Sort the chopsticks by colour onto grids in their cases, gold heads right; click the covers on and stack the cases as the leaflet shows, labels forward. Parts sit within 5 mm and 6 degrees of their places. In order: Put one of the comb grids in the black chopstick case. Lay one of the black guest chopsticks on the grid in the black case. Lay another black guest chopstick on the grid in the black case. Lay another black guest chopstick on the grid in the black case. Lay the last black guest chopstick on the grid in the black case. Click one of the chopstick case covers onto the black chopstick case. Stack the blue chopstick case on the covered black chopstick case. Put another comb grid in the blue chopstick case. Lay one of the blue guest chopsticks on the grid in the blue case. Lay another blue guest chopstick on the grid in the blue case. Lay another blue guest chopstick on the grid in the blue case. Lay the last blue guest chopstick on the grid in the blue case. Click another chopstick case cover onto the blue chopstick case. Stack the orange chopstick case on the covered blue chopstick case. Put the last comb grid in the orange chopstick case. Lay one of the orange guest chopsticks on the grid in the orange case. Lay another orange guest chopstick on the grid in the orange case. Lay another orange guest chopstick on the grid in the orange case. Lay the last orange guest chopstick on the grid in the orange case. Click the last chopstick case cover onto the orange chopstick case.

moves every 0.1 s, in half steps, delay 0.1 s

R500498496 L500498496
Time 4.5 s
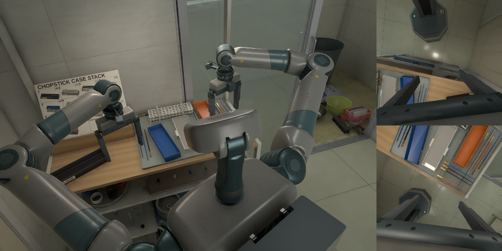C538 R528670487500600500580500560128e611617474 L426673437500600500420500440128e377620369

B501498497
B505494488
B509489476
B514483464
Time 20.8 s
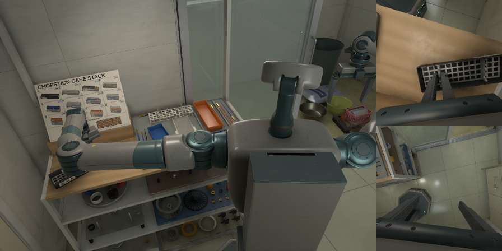C538 R662670496500600500600500491128e716617432 L364728490500600500423500436014e393652410

L605450517500480500500
L639470523500474500500
L662486527500468500500
L676496529500466500500
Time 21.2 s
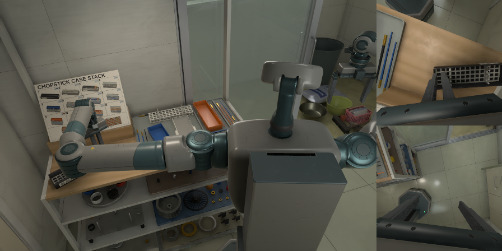C538 R662670496500600500600500491128e716617432 L381720493500600500431500427014e393652409

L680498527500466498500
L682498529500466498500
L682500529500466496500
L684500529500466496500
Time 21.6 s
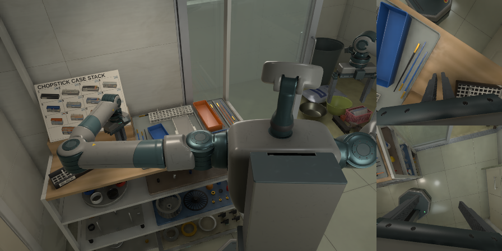C538 R662670496500600500600500491128e716617432 L410720498499600500447499415014e393651417

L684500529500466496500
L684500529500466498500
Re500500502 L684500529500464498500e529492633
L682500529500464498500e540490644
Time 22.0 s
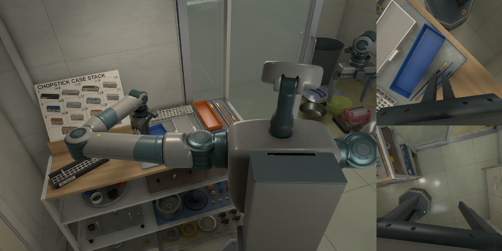C538 R662670496500600500600500491128e716617432 L440720504499600500464500407014e396651435

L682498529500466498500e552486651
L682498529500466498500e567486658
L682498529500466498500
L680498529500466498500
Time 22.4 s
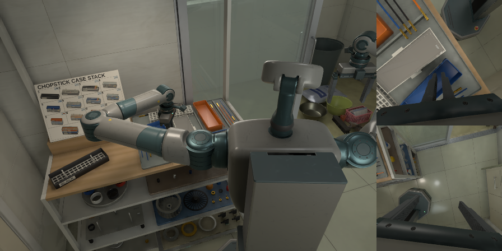C538 R662670496500600500600500491128e716618432 L470720510499600500484500401014e405649461

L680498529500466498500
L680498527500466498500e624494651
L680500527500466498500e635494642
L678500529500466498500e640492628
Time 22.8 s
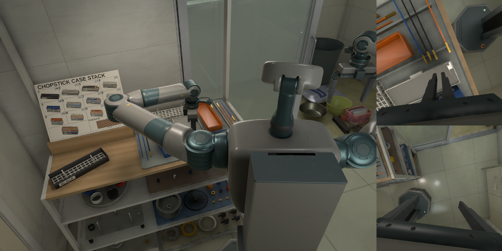C538 R663670496500600500600500491128e716617432 L500720515499600500503500400014e425647487

L666508526502468498500
L647520524502470498500
L613530517502478498500
L573532510502486498500
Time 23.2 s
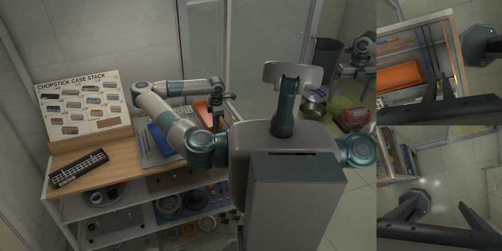C538 R663670496500600500600500491128e716618432 L527722520499600500521500402014e447648503

L538526505
L514514501500496498500
L502504498500498498500
L500500498
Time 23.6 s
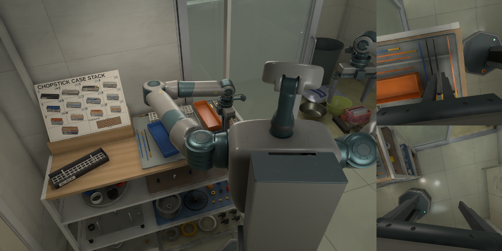C538 R663670496500600500600500491128e716618432 L534726521499600500526500403014e451651506

hold
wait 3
L494500500
hold
L494500498
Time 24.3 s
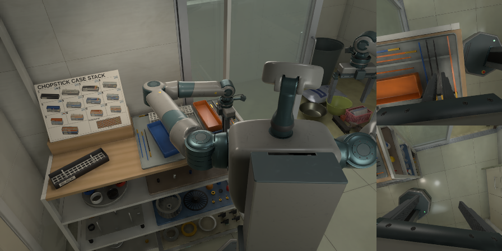C538 R663670496500600500600500491128e716618432 L534726521500600500526500403014e451651506

hold
hold
hold
L498502498
L498508498
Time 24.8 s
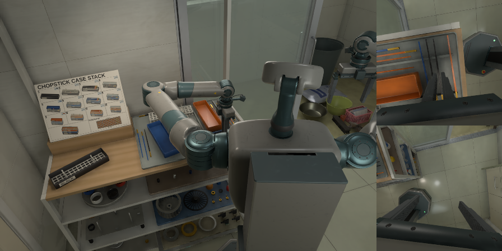C538 R663670496500600500600500491128e716618432 L534726521500600500526500404014e450651506

L498520498
L498528500500500498500
L498526500
L498518500
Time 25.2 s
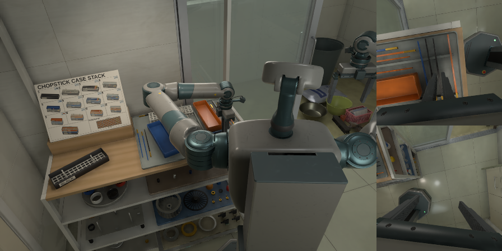C538 R663670496500600500600500491128e716618432 L534730521500600500526500403014e450653506

L498510498
L498504498
hold
L498498498500500500486
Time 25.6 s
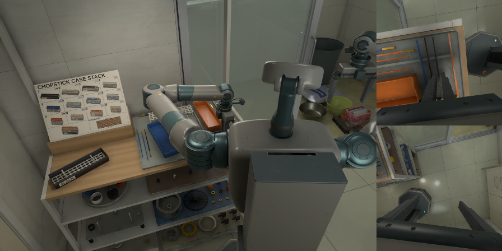C538 R663670496500600500600500491128e716618432 L533732521501600500526500404014e450654505

hold
hold
hold
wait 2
L498488498
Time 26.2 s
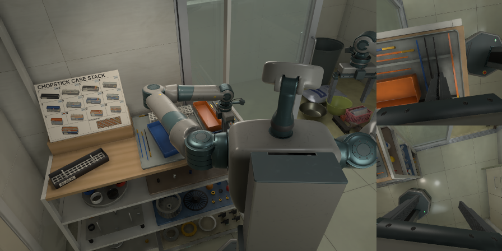C538 R663670496500600500600500491128e716618432 L533732521500600500526500403004e450654505

L498476498
L492456497502496500500
L480444494500490500500
L451450490500474500500e460466477
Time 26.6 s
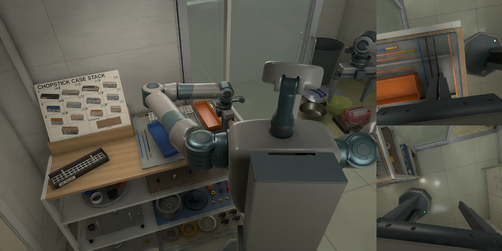C538 R663670496500600500600500491128e716618432 L533726521500600500528500404004e449651505

L419466483500458500500
L382482476500438500500
L356494470500424500500
L338498467498414500500
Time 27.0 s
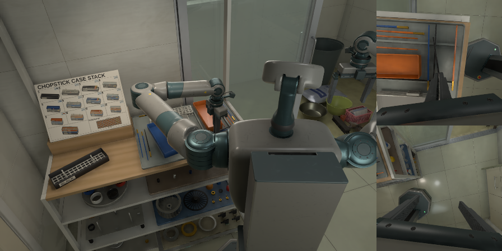C538 R663670496500600500600500491128e716617432 L516722518501600501556500417004e434648495

L332500464498410500500
L330498464498410502500e378502368
L330498464500410502500e391498361
L332498464500408502500
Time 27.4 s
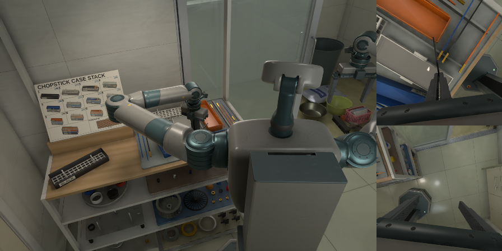C538 R663670496500600500600500491128e716617432 L488722512501600500590499456004e413649473

L330500464500408502500
L330498464500408502500
L330498464500410502500
L332498464500410502500
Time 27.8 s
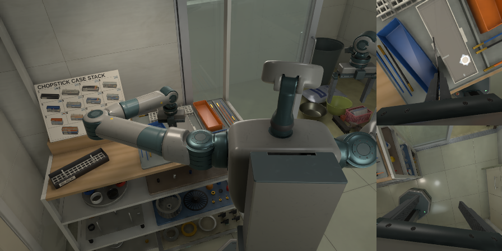C538 R663670496500600500600500491128e716617432 L460722507500600501600500508004e399650447

L332498464500410502500
L332498464500408502500
L330498464500408502500
L330498464500408502500
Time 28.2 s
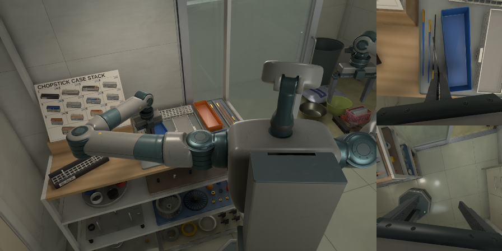C538 R662670496500600500600500491128e716617432 L432722501500600500582500557004e394651425

Re500500502 L330498464500410502500e491508411
L332498464500410502500
L332498466500410502500
L332498464500408502500
